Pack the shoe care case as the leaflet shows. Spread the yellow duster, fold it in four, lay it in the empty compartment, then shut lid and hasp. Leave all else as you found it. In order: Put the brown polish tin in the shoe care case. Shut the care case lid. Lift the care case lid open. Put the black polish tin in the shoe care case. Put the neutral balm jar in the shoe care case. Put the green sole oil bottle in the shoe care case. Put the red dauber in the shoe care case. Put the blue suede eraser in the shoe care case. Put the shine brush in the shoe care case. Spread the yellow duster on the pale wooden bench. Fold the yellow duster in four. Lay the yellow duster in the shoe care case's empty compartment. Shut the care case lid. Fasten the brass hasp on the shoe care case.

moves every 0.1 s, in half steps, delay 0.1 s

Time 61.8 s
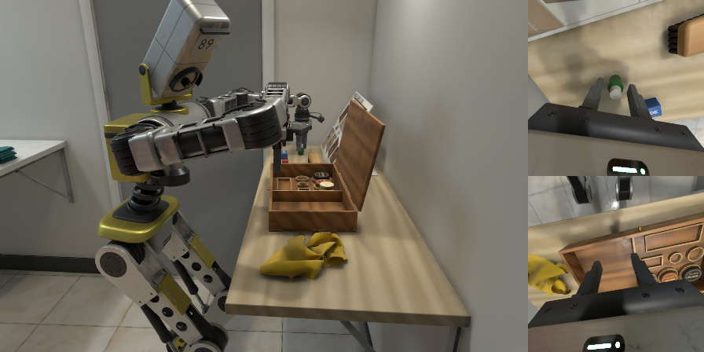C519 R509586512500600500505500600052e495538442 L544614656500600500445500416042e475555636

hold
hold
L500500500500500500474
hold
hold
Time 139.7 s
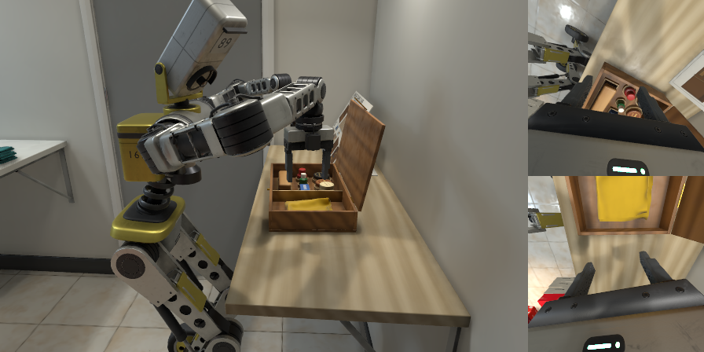C519 R527579472500600500598500519080e489532408 L514586584500600500597500525080e475547639

L499500502500498500500 B500500571
B500500565
L500500500500500500500 B500500558
R500500497 B500500549
L501500498 B500500538
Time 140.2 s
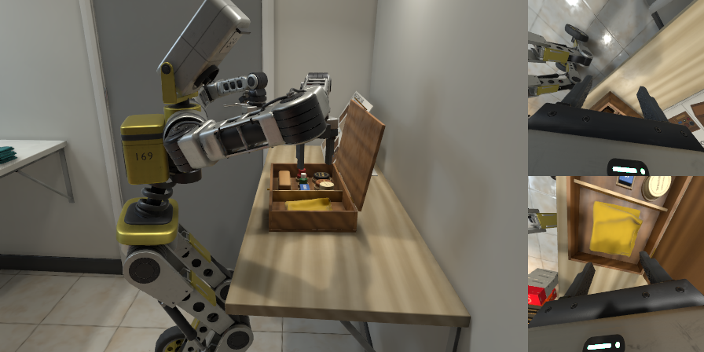C519 R534579498500600500590500543080e515531427 L494586603500600500587500549080e441547646

B500500525
B500500512
R500500497 L503500500
hold
hold
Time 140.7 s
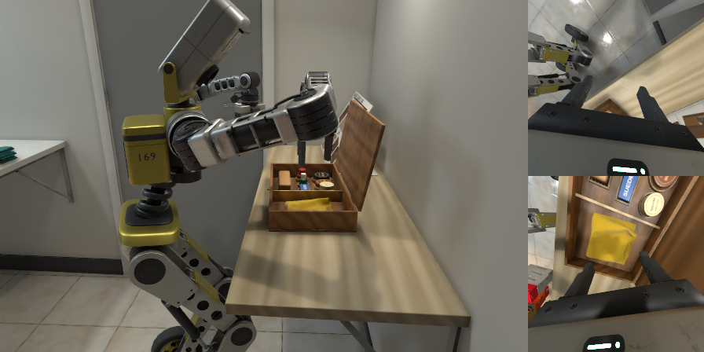C519 R535579504500600500587500549080e522532433 L488586606500600500584500555080e431547647

hold
R494500469 L521484478497496497500
R487500437 L543466455495490496500
R484500416 L551456441495488496500
R482500412 L554456441494486495494
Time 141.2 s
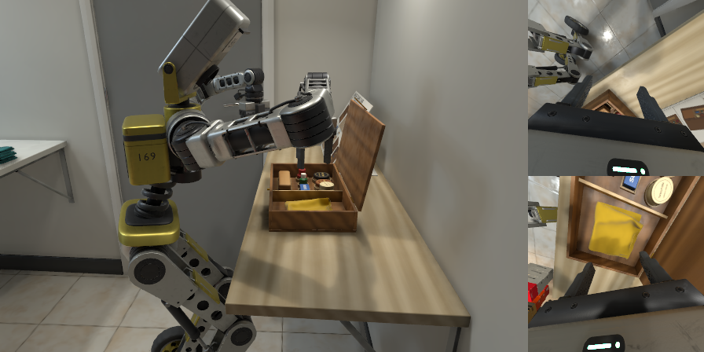C519 R533579495500600500587500549080e519533427 L494582600502600498581500559080e437544646

R481500409 L559454438491484492500
R480500408 L562452434490482490488e563456471
R480500405 L563450433490480490500e561456467
R480500405 L563448433490480490495
R481500407 L563450433490480490500
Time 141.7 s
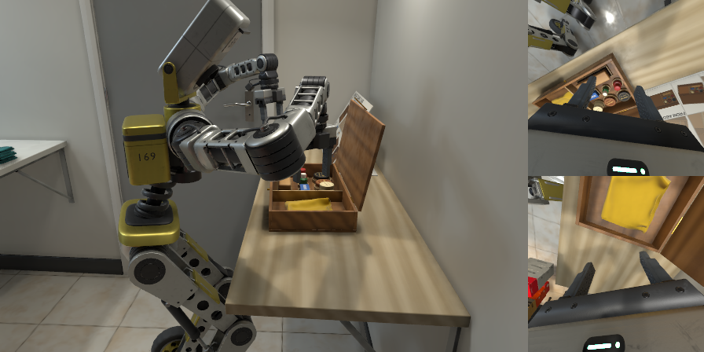C519 R528579469500600501587499549080e502542406 L511568582510599491570499571063e456534639

R483502408 L563450433492480488494
R481508409 L565450434492480488500
R482516415 L565450434490480490495e545462449
R486530439 L564450436492478488500
R492540465 L564448436493478486500
